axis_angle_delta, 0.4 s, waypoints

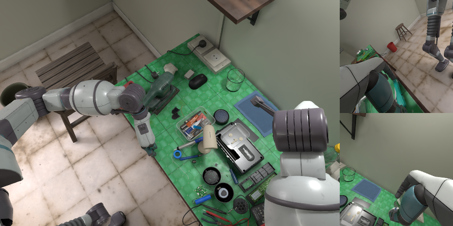R 819 -165 361, -3 1 -100, 100 -2 -3, 21, tips 22 29 153, 23 87 154, 8 54 93. L 506 156 22, 10 -3 -99, 29 96 0, 57, tips 21 -4 153, 21 -109 154, 9 -54 86. Camera 446 -188 1019, 19 37 -91, 81 -58 -7

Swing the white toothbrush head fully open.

right position: 0.1 5.4 -1.2; rotation: 0.30 0.77 -0.57 15.2; thumb: 0.0 0.0 0.0; index: 0.0 0.0 0.0; middle: 0.0 -0.1 0.0
left position: -0.2 0.0 5.7; rotation: -0.62 -0.29 -0.73 0.7; gripper: 4.2; thumb: 0.1 -1.3 0.0; index: 0.1 1.4 0.0; middle: 0.0 0.0 -0.5
